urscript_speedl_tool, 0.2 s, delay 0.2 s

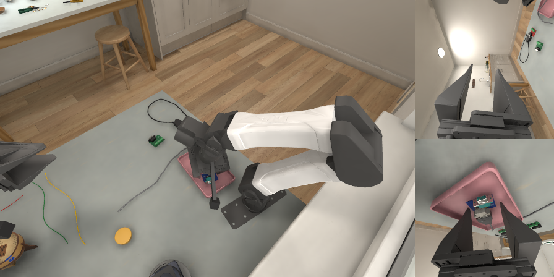R 3 621 351, -12 92 38, -97 -2 -25, 56. L -319 367 252, 63 0 78, -17 98 14, 44. Camera 639, 0 78 62, 100 0 0

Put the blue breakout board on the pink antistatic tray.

speedl(in_tool([-0.001, -0.005, -0.013, 0.03, 0.03, -0.01]), a=5) # right
rq_move(65) # right
speedl(in_tool([0.000, 0.000, 0.000, 0.00, 0.00, 0.00]), a=5) # left
rq_move(105) # left
